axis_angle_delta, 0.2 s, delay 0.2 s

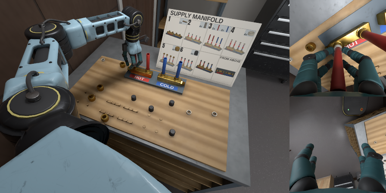R 447 -320 360, 0 0 -100, 0 100 0, 112, tips 19 -66 131, 19 66 131, -19 66 131, -19 -66 131. L 468 485 92, -8 2 -100, -17 -99 0, 18, tips 18 17 131, 19 -17 130, -19 -14 129, -19 13 129. Base. Head 44 53. Camera 107 52 562, 43 42 -80, 69 -72 0

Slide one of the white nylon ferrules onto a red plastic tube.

right position: 0.0 0.0 0.0; thumb: 0.0 0.0 0.0; index: 0.0 0.0 0.0; middle: 0.0 0.0 0.0; ring: 0.0 0.0 0.0
left position: 0.0 0.0 1.9; gripper: 2.4; thumb: 0.0 0.3 0.0; index: 0.0 -0.3 0.0; middle: 0.0 -0.3 0.0; ring: 0.0 0.4 0.0
base: 0.0 0.0 0.0
